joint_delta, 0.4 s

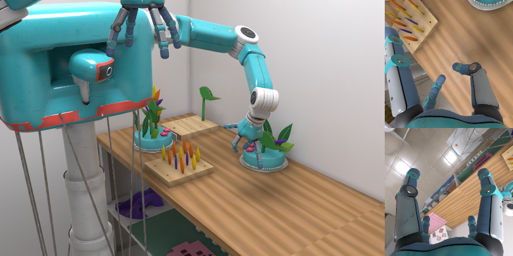R joints 105 18 -50 69 97 -115 -12, 418 21 604, 0 0 -100, 0 100 0, 126, tips 0 -73 123, 72 0 123, 0 72 123, -72 0 123. L joints 6 80 -36 111 -99 88 119, 208 472 189, -42 -1 -91, -2 100 0, 23, tips 0 18 123, 96 0 108, 0 -18 123, -97 0 108. Torso joints 679. Base. Camera 1100 -335 738, -77 52 -37, 57 82 -1

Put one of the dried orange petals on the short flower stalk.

R500503504518505498516500t500500500m500500500 L489509504509502490501501t500500500i500500500m500499500r501500500 B483500500
